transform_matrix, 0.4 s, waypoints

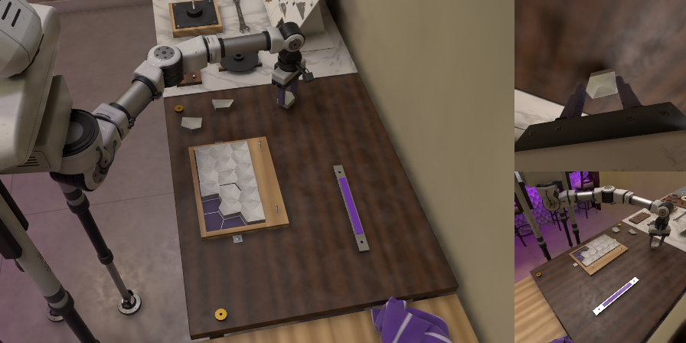R 767 424 37, 1 0 -100, -69 -72 -1, 53. Base. Camera 574 -752 1154, 5 62 -78, 100 -8 0
matrix: 0.725 -0.689 0.006 0.767 -0.689 -0.725 0.002 0.424 0.003 -0.006 -1.000 0.037; gripper: 0.053
base: 0.000 0.000 0.000

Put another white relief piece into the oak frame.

matrix: 0.671 -0.741 0.003 0.741 -0.741 -0.671 0.000 0.383 0.002 -0.002 -1.000 0.082; gripper: 0.043
